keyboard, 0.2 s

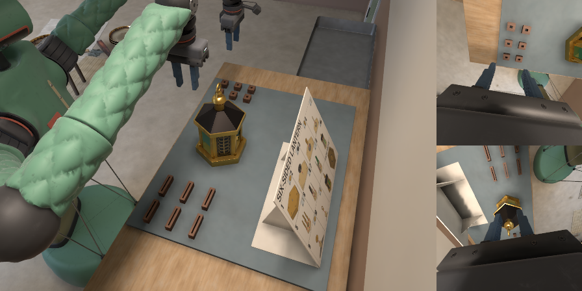R -97 525 675, 0 100 0, -93 0 36, 32. L 31 684 1115, 0 100 0, -41 0 -91, 56. Base. Camera 918, -3 75 66, 100 3 0

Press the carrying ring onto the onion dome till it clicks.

R> a9 f25 s12
